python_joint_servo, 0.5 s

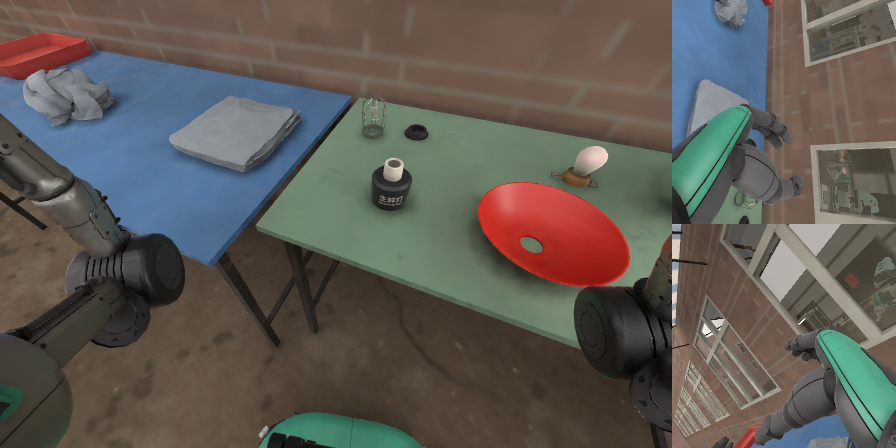R joints 59 13 -10 138 33 -68 90, 439 -40 562, 32 95 8, 86 -32 41, 96, tips 15 -12 123, 21 106 124, 4 106 125, -13 107 122, -28 104 102. L joints 57 14 17 132 15 -101 113, 522 330 490, 89 -44 13, -45 -78 44, 44, tips 15 -17 124, 24 -75 126, 6 -76 125, -10 -40 66, -22 -39 60. Torso joints 205. Base. Head 9 40. Camera 157 13 468, 63 12 -77, 15 -99 -3
right.servo_j([1.026, 0.222, -0.170, 2.405, 0.568, -1.182, 1.575])
right.gripper.move(0.096)
right.move_thumb(0.015, -0.012, 0.123)
right.move_index(0.021, 0.106, 0.124)
right.move_middle(0.004, 0.106, 0.125)
right.move_ring(-0.013, 0.107, 0.122)
right.move_little(-0.028, 0.104, 0.102)
left.servo_j([0.992, 0.252, 0.297, 2.310, 0.257, -1.755, 1.974])
left.gripper.move(0.044)
left.move_thumb(0.015, -0.017, 0.124)
left.move_index(0.024, -0.075, 0.126)
left.move_middle(0.006, -0.076, 0.125)
left.move_ring(-0.010, -0.040, 0.066)
left.move_little(-0.022, -0.039, 0.060)
torso.move(0.205)
base.move(0.000, 0.000, 0.000)
head.move(0.155, 0.706)

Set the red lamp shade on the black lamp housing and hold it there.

left.servo_j([0.972, 0.267, 0.202, 2.282, 0.228, -1.666, 1.916])
left.gripper.move(0.024)
left.move_thumb(0.016, -0.031, 0.122)
left.move_index(0.023, -0.065, 0.124)
left.move_middle(0.007, -0.067, 0.123)
left.move_ring(-0.010, -0.040, 0.064)
left.move_little(-0.022, -0.039, 0.058)
